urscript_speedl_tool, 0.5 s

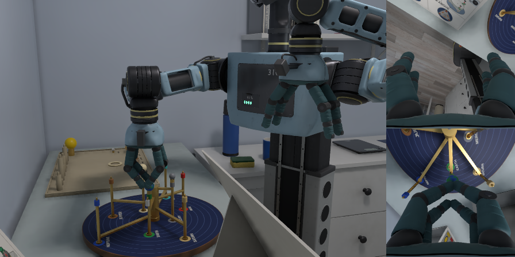R -106 285 792, 0 100 0, 100 0 -5, 0, tips 18 -1 128, 19 10 131, -19 6 131, -19 -6 131. L 206 142 698, 0 100 0, -70 0 71, 112, tips 19 66 131, 19 -66 131, -19 -66 131, -19 66 131. Base. Camera 448, 0 21 98, 100 0 0

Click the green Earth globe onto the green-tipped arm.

speedl(in_tool([0.014, -0.014, -0.083, -0.01, 0.01, 0.04]), a=5) # right
rq_move(193) # right
set_thumb([0.000, -0.049, 0.005]) # right
set_index([0.000, 0.046, 0.007]) # right
set_middle([0.000, 0.052, 0.008]) # right
set_ring([0.000, -0.054, 0.007]) # right
speedl(in_tool([0.003, 0.000, 0.001, 0.00, 0.00, 0.00]), a=5) # left
rq_move(0) # left
set_thumb([0.000, 0.000, 0.000]) # left
set_index([0.000, 0.000, 0.000]) # left
set_middle([0.000, 0.000, 0.000]) # left
set_ring([0.000, 0.000, 0.000]) # left
set_base([0.000, 0.000, 0.000])
